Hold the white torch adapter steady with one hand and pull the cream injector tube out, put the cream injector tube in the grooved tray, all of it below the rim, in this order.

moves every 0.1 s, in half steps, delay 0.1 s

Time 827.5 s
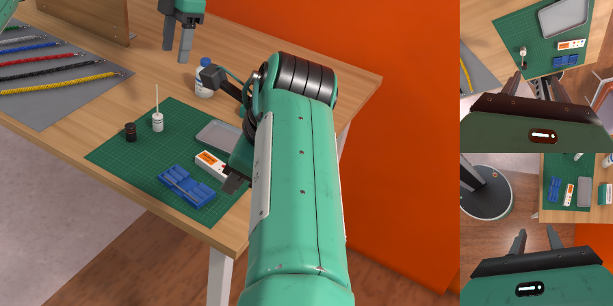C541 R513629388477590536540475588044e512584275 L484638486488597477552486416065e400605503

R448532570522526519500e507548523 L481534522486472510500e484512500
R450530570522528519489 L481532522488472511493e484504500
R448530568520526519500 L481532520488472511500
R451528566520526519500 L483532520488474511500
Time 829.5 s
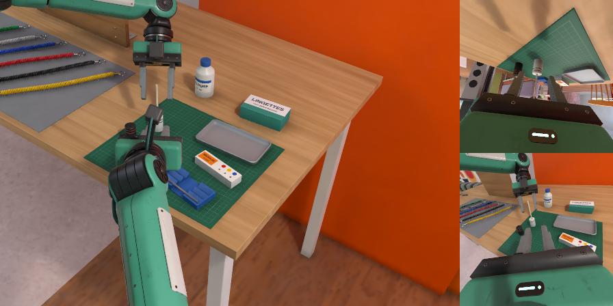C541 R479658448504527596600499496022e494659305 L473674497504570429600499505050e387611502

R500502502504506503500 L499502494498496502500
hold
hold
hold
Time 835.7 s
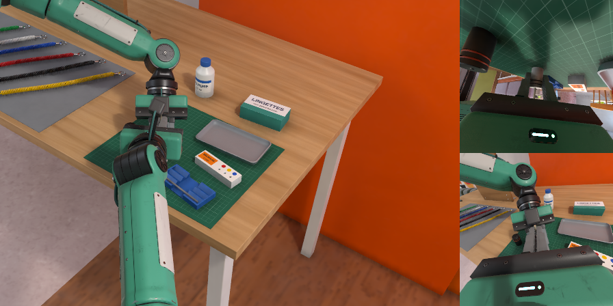C541 R478663463506526596600500494003e487660318 L480684459506569428600500508024e391607502

R498482498502500500500
R498474498
R496468499
R496468497
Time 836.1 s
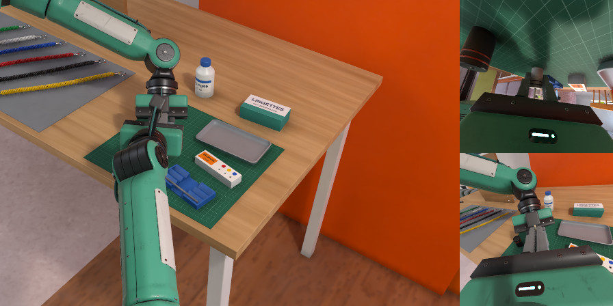C541 R478659463505526597600500494003e488659318 L480684459506570428600500508024e391607502

R498472498
R498476498
R498484498
hold
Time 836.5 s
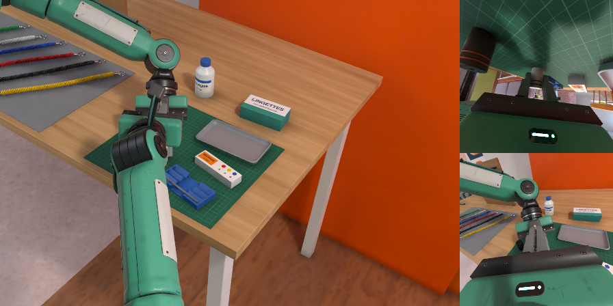C541 R478654463505526597600500494003e489657319 L480684459506570428600500508024e391607502

hold
hold
L497494504
L497490510
L495488524
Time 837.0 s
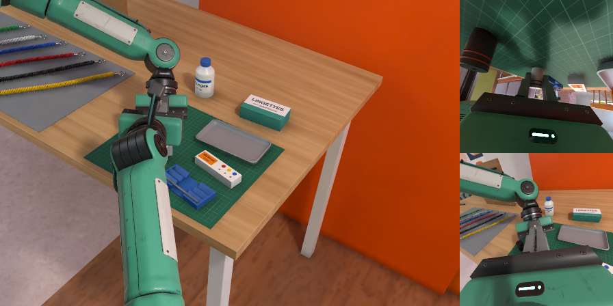C541 R478654463505525597600500494003e489657319 L480683460506570428600500508024e391607502

L493486537
L488486557
L486488571
L485494577e496508497
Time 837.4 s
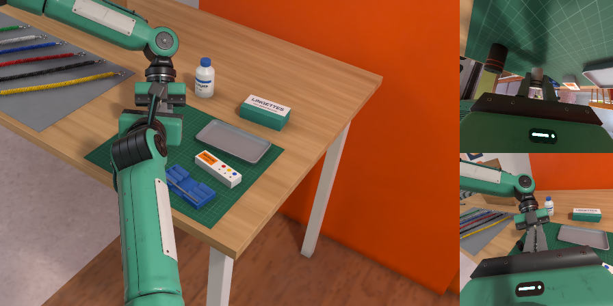C541 R478654463505525597600500494003e489657319 L478681472506570428600500508024e388607502

L486500573
L488506559
L490510541
L493510523
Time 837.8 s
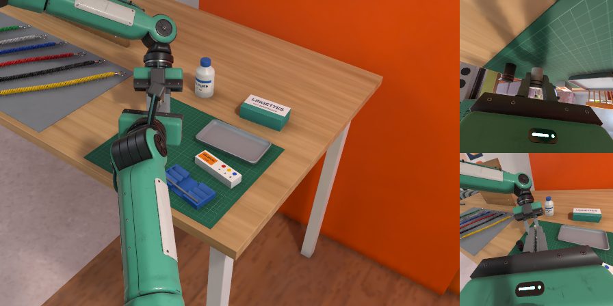C541 R478654463506526597600500494003e489657319 L475683485506569428600500508024e389608502

L497508510
hold
hold
hold
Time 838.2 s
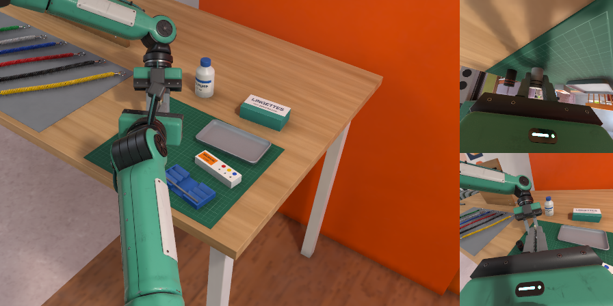C541 R478654463505525597600500494003e489657319 L475684487506570428600500508024e389608502

L498496498500500500520
hold
hold
L498498498
hold
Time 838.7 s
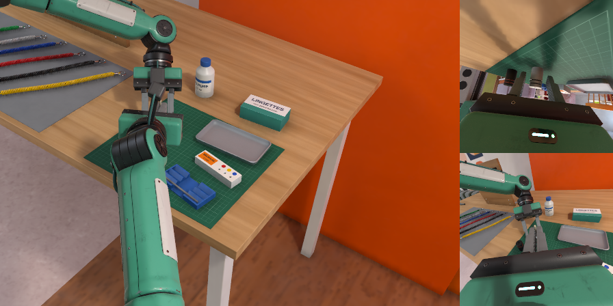C541 R478654463505526597600500494003e489657319 L475684487506570428600500508044e389608502

L498496498
L498488498
L499472496
L502450488492500499500
L503430478476500497500
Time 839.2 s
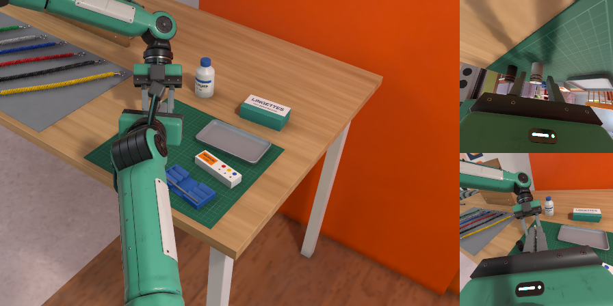C541 R478654463505525597600500494003e489657319 L475679486506568427600500508044e388608502

L506422469466500497478
L509426463464500497500
L510438457464500497500
L508450455462500497500
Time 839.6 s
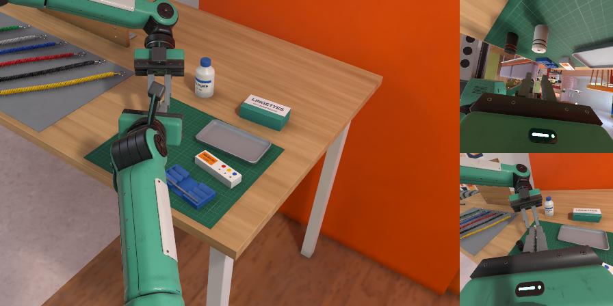C541 R478654463505526597600500494003e489657319 L477664478507547412600499508022e388608502

L507464463466500497500
L504476472474500498500
L500488482482500500500
L500494488488500498500
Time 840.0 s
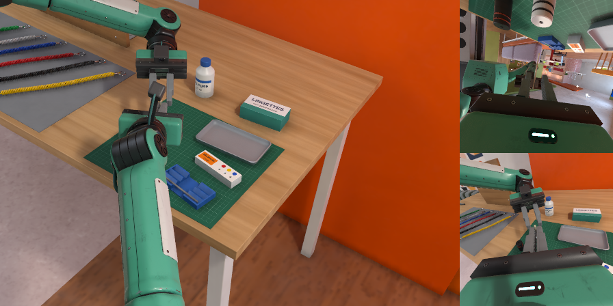C541 R478654463505526597600500494003e489657319 L478659473507530405600500508022e390608502

L499496494494500499500
hold
hold
L500504474
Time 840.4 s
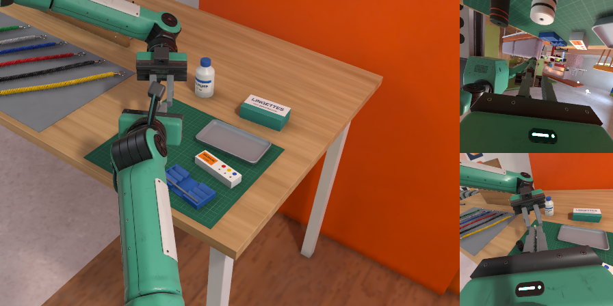C541 R478654463505525597600500494003e489657319 L479658472507526404600500508022e391608502

L501508452498500500500
L501508446
L502508456
L500506468
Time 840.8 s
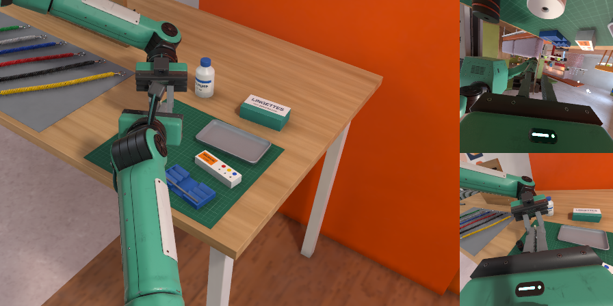C541 R478654463505525597600500494003e489657319 L479660463507525403600500508022e391607502

L499504480
hold
hold
L498496498
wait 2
